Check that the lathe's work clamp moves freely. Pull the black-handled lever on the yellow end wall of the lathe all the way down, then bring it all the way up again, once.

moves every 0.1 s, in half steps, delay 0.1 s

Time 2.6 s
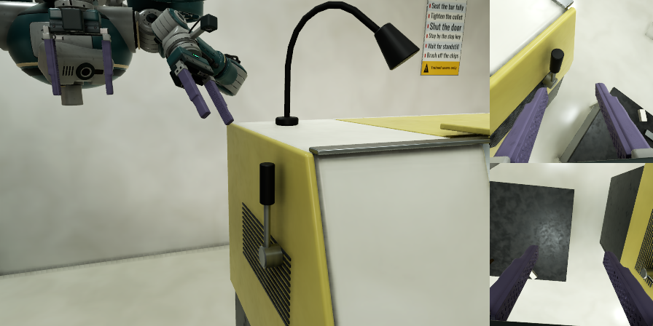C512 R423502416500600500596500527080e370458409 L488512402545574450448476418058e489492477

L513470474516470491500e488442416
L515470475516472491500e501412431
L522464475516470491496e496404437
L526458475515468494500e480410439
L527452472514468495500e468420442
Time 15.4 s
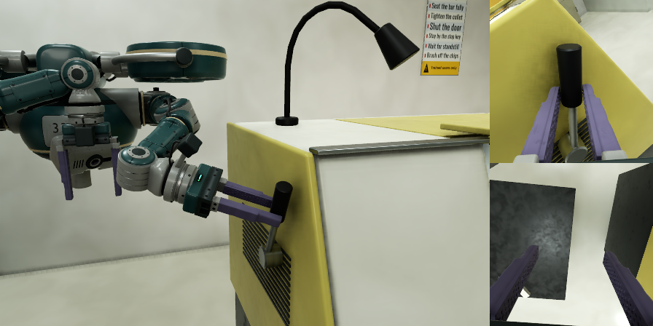C512 R423553415500600500596500527080e370508409 L513548378594532495483535408027e463516435

L507498539482476527500
L507498539480478528500
L506500537482480530500
L506502537480480531500
L507504534480482531500
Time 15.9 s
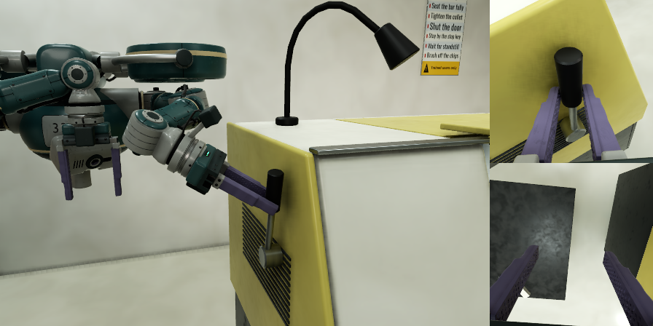C512 R423553415500600500596500527080e370508409 L511547384584554500489517402026e470510439

L505504533480484531500
L505504533482488527500
L507504527482490520500
L508504522485494510500
L507504517488494504500
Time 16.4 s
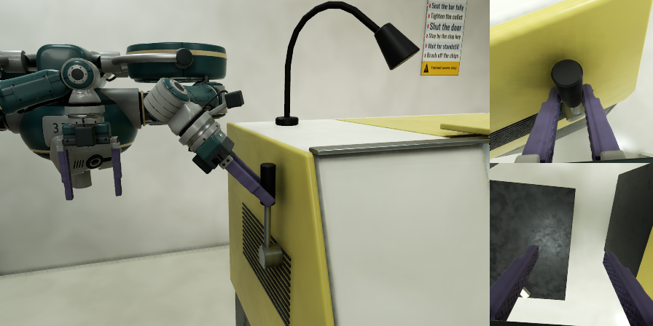C512 R423553415500600500596500527080e370508409 L510547389570571497495501400025e479506446

L509504516
hold
hold
L502504511500498500510
L498504504500498500511
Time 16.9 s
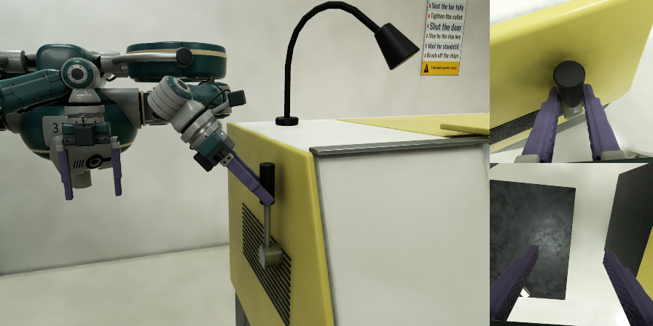C512 R423553415500600500596500527080e370508409 L510547390569572494495497400026e481507448

hold
L497504502
hold
hold
hold
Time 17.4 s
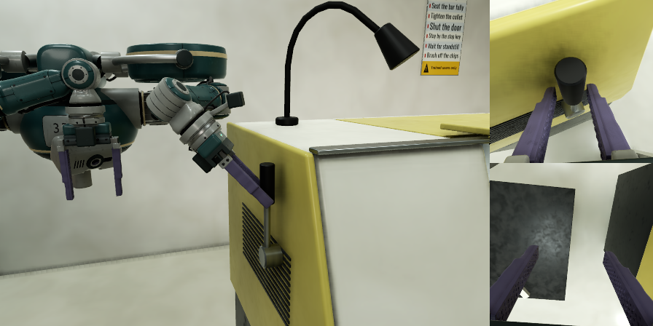C512 R423553415500600500596500527080e370508409 L509547390569572495496497400037e481507447

L498500501500500500511
L488496501501500497500
L477494499503500493516
L458490495504500488500
L443486491505500482519
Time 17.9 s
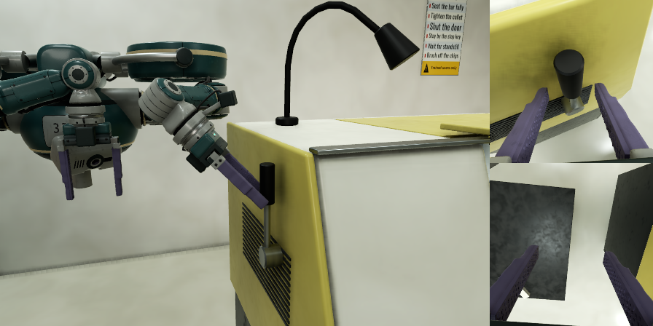C512 R423553415500600500596500527080e370508409 L506546390571570496496498400061e480507446

L434482482505500479500
L437482475506500481510
L451486475504500485500
L468492481503500491500
L485496489501500494500
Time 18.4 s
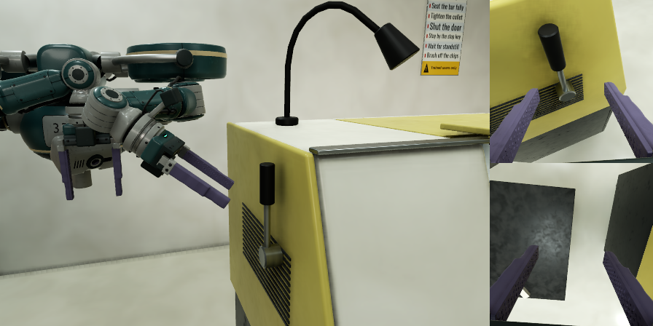C512 R423553415500600500596500527080e370508409 L492543385581558499496503400080e467507437

hold
hold
hold
hold
hold
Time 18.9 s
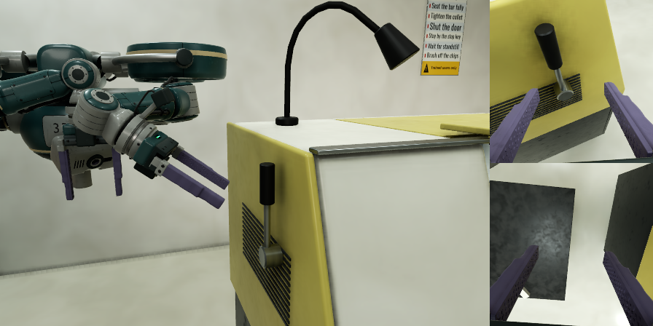C512 R423553415500600500596500527080e370508409 L490542384582557499496503400080e464507435

hold
hold
hold
hold
hold
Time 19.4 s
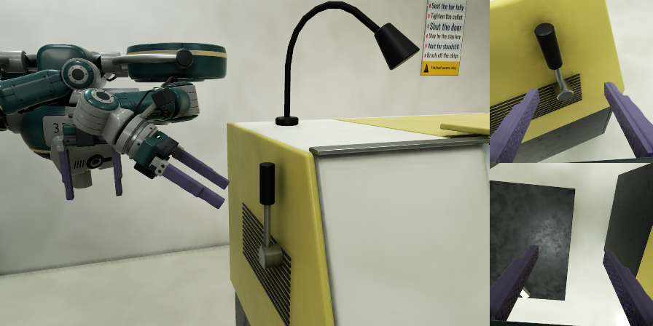C512 R423553415500600500596500527080e370508409 L490542384582557499496503400080e464507435

done
